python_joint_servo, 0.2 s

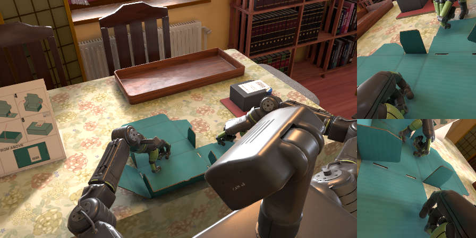R joints 56 72 -57 93 107 -55 -42, 493 -337 752, 8 9 -99, 62 78 12, 30, tips 14 16 107, 16 78 108, 6 44 75, -10 41 66, -21 39 60. L joints 75 6 -70 55 90 -64 -14, 562 -82 752, -22 -13 -97, -51 86 0, 29, tips 17 -16 107, 16 -77 108, 6 -44 74, -10 -40 66, -21 -39 59. Torso joints 230. Base. Camera -176 300 1544, 69 -43 -58, -55 -83 -5
right.servo_j([0.976, 1.252, -0.999, 1.618, 1.874, -0.957, -0.740])
right.gripper.move(0.030)
right.move_thumb(0.014, 0.016, 0.107)
right.move_index(0.016, 0.078, 0.108)
right.move_middle(0.006, 0.044, 0.075)
right.move_ring(-0.010, 0.041, 0.066)
right.move_little(-0.021, 0.039, 0.060)
left.servo_j([1.307, 0.110, -1.219, 0.964, 1.577, -1.109, -0.242])
left.gripper.move(0.029)
left.move_thumb(0.017, -0.016, 0.107)
left.move_index(0.016, -0.077, 0.108)
left.move_middle(0.006, -0.044, 0.074)
left.move_ring(-0.010, -0.040, 0.066)
left.move_little(-0.021, -0.039, 0.059)
torso.move(0.230)
base.move(0.000, 0.000, 0.000)

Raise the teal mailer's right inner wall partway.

right.servo_j([0.980, 1.240, -1.001, 1.616, 1.870, -0.958, -0.729])
right.move_thumb(0.016, 0.016, 0.107)
right.move_ring(-0.010, 0.041, 0.065)
right.move_little(-0.021, 0.040, 0.060)
left.servo_j([1.278, 0.108, -1.223, 0.956, 1.574, -1.086, -0.263])
left.gripper.move(0.031)
left.move_thumb(0.014, -0.015, 0.109)
left.move_index(0.016, -0.078, 0.107)
left.move_middle(0.006, -0.043, 0.073)
